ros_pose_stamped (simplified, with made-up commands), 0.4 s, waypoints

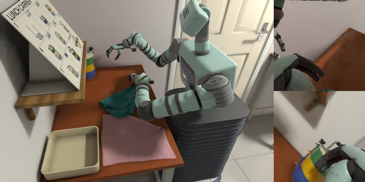R 485 -409 160, 43 1 -90, 90 1 43, 40, tips 13 13 105, 18 66 105, 3 66 105. L 364 -282 24, 12 -41 -91, -25 87 -42, 41, tips 12 -12 104, 18 -66 105, 3 -66 105. Base. Camera 527 788 753, -14 -79 -59, -99 17 1
right_pose: {position: {x: 0.4848, y: -0.4092, z: 0.1600}, orientation: {x: 0.685, y: 0.695, z: 0.157, w: 0.152}}
right_gripper: {position: 0.0402}
right_thumb: {thumb_x: 0.0128, thumb_y: 0.0128, thumb_z: 0.1045}
right_index: {index_x: 0.0180, index_y: 0.0656, index_z: 0.1051}
right_middle: {middle_x: 0.0032, middle_y: 0.0658, middle_z: 0.1052}
left_pose: {position: {x: 0.3640, y: -0.2821, z: 0.0238}, orientation: {x: -0.137, y: 0.967, z: -0.214, w: 0.031}}
left_gripper: {position: 0.0410}
left_thumb: {thumb_x: 0.0124, thumb_y: -0.0121, thumb_z: 0.1042}
left_index: {index_x: 0.0179, index_y: -0.0655, index_z: 0.1054}
left_middle: {middle_x: 0.0033, middle_y: -0.0659, middle_z: 0.1053}
base: {forward: 0.0000, left: 0.0000, turn_left: 0.000}

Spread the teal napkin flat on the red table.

right_pose: {position: {x: 0.4849, y: -0.4093, z: 0.1599}, orientation: {x: 0.685, y: 0.695, z: 0.157, w: 0.152}}
right_gripper: {position: 0.0405}
right_thumb: {thumb_x: 0.0130, thumb_y: 0.0125, thumb_z: 0.1041}
right_index: {index_x: 0.0179, index_y: 0.0649, index_z: 0.1052}
right_middle: {middle_x: 0.0032, middle_y: 0.0655, middle_z: 0.1052}
left_pose: {position: {x: 0.3640, y: -0.2813, z: 0.0546}, orientation: {x: -0.137, y: 0.966, z: -0.215, w: 0.031}}
left_gripper: {position: 0.0421}
left_thumb: {thumb_x: 0.0125, thumb_y: -0.0123, thumb_z: 0.1048}
left_index: {index_x: 0.0179, index_y: -0.0656, index_z: 0.1054}
left_middle: {middle_x: 0.0034, middle_y: -0.0660, middle_z: 0.1053}
